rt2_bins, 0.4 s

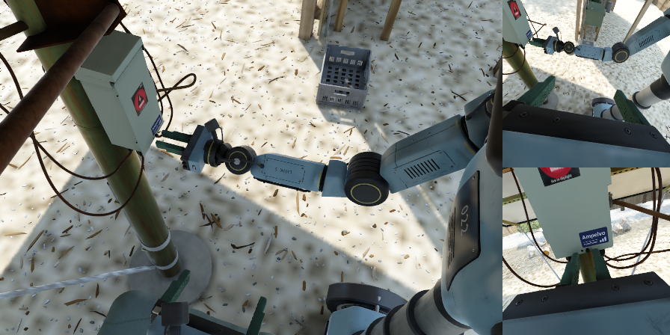R 725 -189 1065, 100 0 -1, 0 -100 2, 25. L 416 184 1263, -1 -86 -50, -100 2 -2, 110. Camera 319 339 1840, 18 -54 -82, -95 -31 0

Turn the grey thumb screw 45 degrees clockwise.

0 137 125 131 128 128 126 198 128 128 128 128 128 128 0
